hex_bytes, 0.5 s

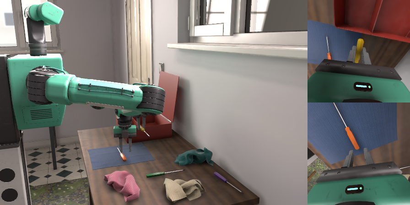R -151 552 1303, 0 100 0, 100 0 9, 32. L -80 508 1517, 0 100 0, 94 0 34, 18. Base. Camera 618, 0 23 97, 100 2 0

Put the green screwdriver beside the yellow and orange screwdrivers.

4B1A1B7AE80B80AC51AD77C563387C800800800FFF800800800
